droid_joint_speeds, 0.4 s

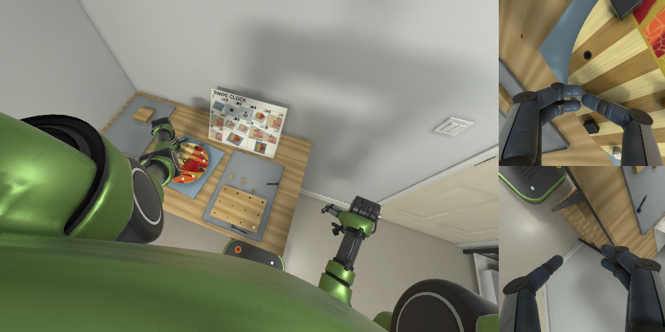R joints 11 -14 110 -14 -102 -69, 385 -251 978, 24 35 -91, 52 74 42, 56, tips 0 -37 145, 12 36 147, -12 36 147. L joints 42 33 37 -1 -85 -2, 508 609 904, 32 28 -91, -69 -58 -42, 0, tips 0 8 129, 12 -8 131, -12 -8 130. Torso joints 842. Base. Camera 93 24 1828, 43 16 -89, 34 -94 0

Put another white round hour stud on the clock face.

[0.00, 0.00, 0.00, 0.00, 0.00, 0.00, 0.56, 0.000, 0.000, 0.000, 0.000, 0.000, 0.000, 0.000, 0.000, 0.000, 0.00, 0.03, -0.07, 0.00, 0.04, 0.00, 0.78, 0.000, 0.043, 0.004, 0.000, -0.039, 0.000, 0.000, -0.038, -0.001, 0.000, 0.000, 0.000, 0.000]
